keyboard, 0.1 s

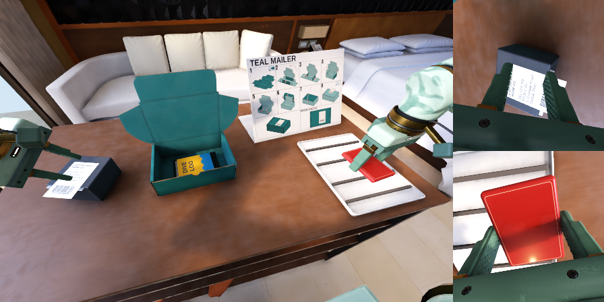R 371 334 283, -1 100 1, -95 0 -32, 71. L -358 293 236, 11 90 41, -13 43 -90, 38. Base. Head -16 46. Camera 452, 0 72 70, 100 0 0

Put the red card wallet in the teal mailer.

R> a10 r2 w5 q4 x10
